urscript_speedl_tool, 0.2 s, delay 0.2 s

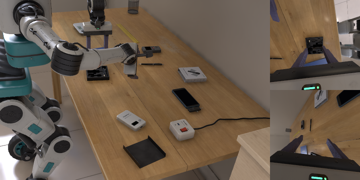R 54 699 1261, 20 61 77, -1 79 -62, 108. L -134 705 1336, 0 100 0, -96 0 -26, 65. Base. Camera 817, 4 55 83, 100 -7 0

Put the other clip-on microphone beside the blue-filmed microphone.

speedl(in_tool([0.182, 0.045, 0.026, -0.83, 0.74, 0.12]), a=5) # right
rq_move(39) # right
speedl(in_tool([0.041, 0.018, 0.032, -0.01, -0.01, 0.08]), a=5) # left
rq_move(136) # left
set_base([0.000, 0.000, 0.00])
